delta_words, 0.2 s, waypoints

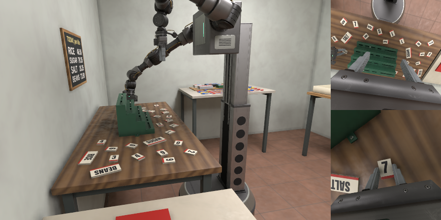R -299 403 1568, -5 94 -34, -99 0 15, 35. L -18 10 1224, 0 100 1, 16 1 -99, 86. Base. Camera 419, -1 25 97, 100 4 0

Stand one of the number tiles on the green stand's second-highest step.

R up 6 tipaway 0 close 8 L left 7 down 12 away 8 tipaway 3 ccw 10 close 40
